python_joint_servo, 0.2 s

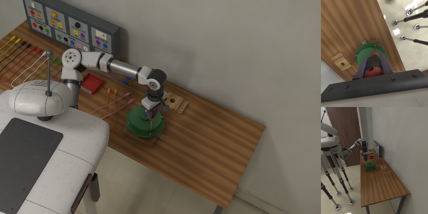R joints -23 117 72 113 58 94 -159, 539 -265 224, -1 0 -100, -90 44 1, 32. Torso joints 552. Base. Camera -461 -525 1569, 61 14 -78, 32 -94 8
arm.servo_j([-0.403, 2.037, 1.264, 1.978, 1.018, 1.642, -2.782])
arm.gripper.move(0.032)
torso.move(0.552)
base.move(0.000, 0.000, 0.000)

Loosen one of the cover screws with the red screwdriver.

arm.servo_j([-0.400, 2.037, 1.211, 1.942, 1.004, 1.700, -2.660])
arm.gripper.move(0.000)
